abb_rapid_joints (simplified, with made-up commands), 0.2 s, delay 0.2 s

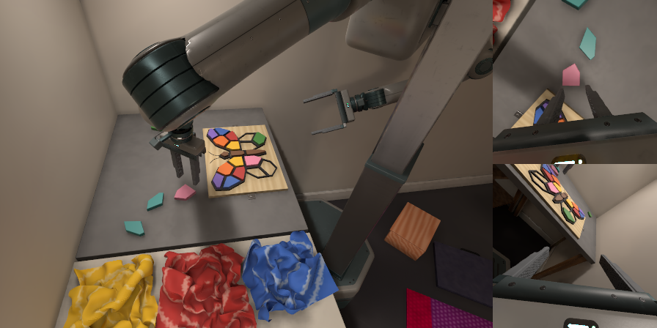R joints -46 23 -25 116 118 -1 13, 233 -85 57, 74 54 -41, 65 -39 66, 128. L joints 33 73 -78 108 58 -56 -37, 373 476 41, 0 -1 -100, 99 17 0, 53. Torso joints 927. Base. Camera -126 853 691, 42 -59 -69, -78 -62 5
T_ROB_R: MoveAbsJ [-45.9,23.1,-25.1,115.6,117.6,-1.4,12.5], v10, fine, tool0;
T_ROB_R: g_MoveTo 128.0;
T_ROB_L: MoveAbsJ [32.7,73.2,-77.7,108.3,58.2,-55.8,-37.0], v10, fine, tool0;
T_ROB_L: g_MoveTo 53.2;
Set_torso [927.0];
Set_base [0.0,0.0,0.0];

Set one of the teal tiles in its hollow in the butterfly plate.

T_ROB_R: MoveAbsJ [-46.0,23.1,-25.1,115.6,117.6,-1.4,12.5], v10, fine, tool0;
T_ROB_L: MoveAbsJ [34.0,74.8,-77.2,91.7,71.7,-49.6,-66.8], v400, fine, tool0;
Set_base [-0.1,-0.1,0.0];
